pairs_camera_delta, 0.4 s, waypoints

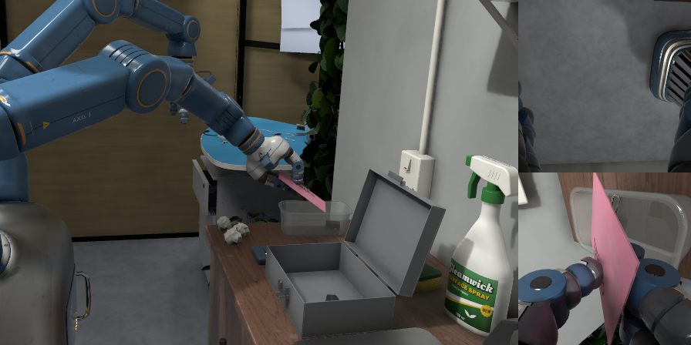R 73 19 1235, 70 66 28, -72 67 20, 0, tips 0 -11 115, 15 9 120, -15 9 120. L -209 -161 1488, -5 97 26, 24 26 -94, 115, tips 0 72 116, 15 -71 117, -15 -71 117. Camera 449, 5 -97 -26

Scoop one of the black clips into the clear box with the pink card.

R: position x=-23 y=-21 z=-32 rotation rx=-0.4 ry=+8.2 rz=+0.8 thumb thumb_x=+0 thumb_y=+6 thumb_z=-4 index index_x=+0 index_y=-4 index_z=-2 middle middle_x=+0 middle_y=-4 middle_z=-2 | L: position x=+0 y=+0 z=+1
